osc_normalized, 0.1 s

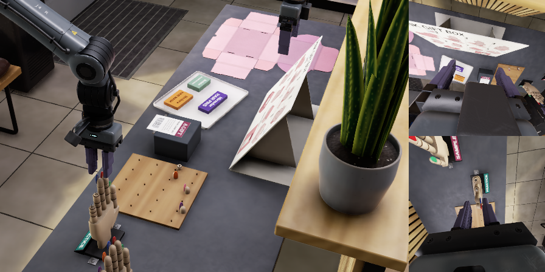R 276 -588 250, 1 -12 -99, -100 -5 0, 27. L 575 -54 377, 0 0 -100, 0 -100 0, 94. Base. Camera 821 -1441 1163, -25 73 -63, 94 35 3

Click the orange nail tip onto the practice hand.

[0.020, 0.064, -0.017, 0.003, 0.012, 0.108, 0.43, 0.000, 0.000, 0.000, 0.000, 0.000, 0.000, -1.00, 0.000, 0.000, 0.000]
